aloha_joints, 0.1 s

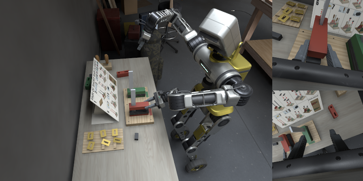R joints 151 78 -122 123 92 -95 -119, 387 -358 407, 40 -14 -91, -34 -94 0, 61. L joints 84 -11 -133 103 -164 90 134, 418 -73 119, 89 -14 -44, -16 -99 0, 42. Torso joints 446. Base. Camera 680 656 1102, -17 -66 -74, -97 26 -1
[1.465, -0.185, -2.317, 1.798, -2.858, 1.577, 2.335, 0.38, 2.630, 1.356, -2.130, 2.143, 1.612, -1.663, -2.080, 0.55, 0.446, 0.000, 0.000, 0.000]

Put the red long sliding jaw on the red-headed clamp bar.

[1.423, -0.232, -2.394, 1.724, -2.870, 1.550, 2.397, 0.01, 2.628, 1.359, -2.132, 2.148, 1.607, -1.660, -2.078, 0.55, 0.449, 0.000, 0.000, 0.000]
